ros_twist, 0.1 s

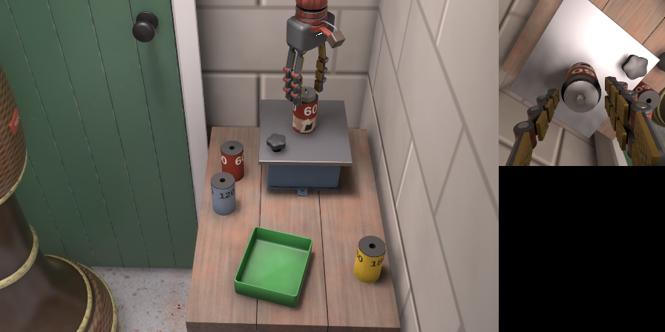R 843 33 239, 1 0 -100, -85 -53 0, 60. Camera 641 -971 976, 5 72 -69, 100 -8 -1

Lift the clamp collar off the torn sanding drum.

twist: {linear: {x: 0.000, y: 0.000, z: 0.000}, angular: {x: 0.00, y: 0.00, z: 0.00}}
gripper: {position: 0.031}
